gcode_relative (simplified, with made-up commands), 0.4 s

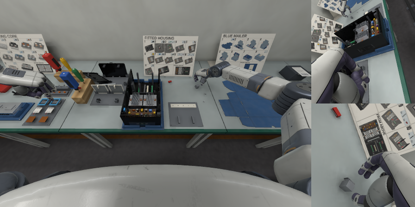R 720 -327 61, 14 -22 -96, 84 54 0, 40, tips 15 20 124, 24 74 125, 6 74 125, -10 40 67, -22 39 60. L 391 430 276, 1 -1 -100, -35 94 -1, 0, tips 21 -44 80, 17 -48 125, 6 -43 74, -10 -40 66, -22 -38 60. Base. Head 0 54. Camera 123 0 613, 58 0 -81, 0 -100 0

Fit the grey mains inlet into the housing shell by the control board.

T1 G91 G1 X1.6 Y1.0 Z-20.4 A0.5 B0.2 C-2.3 S39.7
